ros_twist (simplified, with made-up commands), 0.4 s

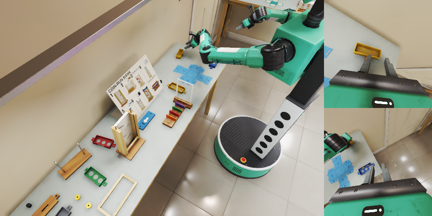R 529 -154 1090, 62 0 -78, 0 -100 0, 22. L 832 88 879, 66 23 -72, 54 -81 23, 40. Base. Camera -241 1223 1936, 49 -39 -78, -63 -78 -1

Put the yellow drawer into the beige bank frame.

right_twist: {linear: {x: 0.000, y: 0.000, z: 0.000}, angular: {x: 0.00, y: 0.00, z: 0.00}}
right_gripper: {position: 0.022}
left_twist: {linear: {x: -0.025, y: 0.035, z: -0.056}, angular: {x: 0.34, y: 0.27, z: -0.07}}
left_gripper: {position: 0.040}
cmd_vel: {linear: {x: 0.000, y: 0.000}, angular: {z: 0.000}}
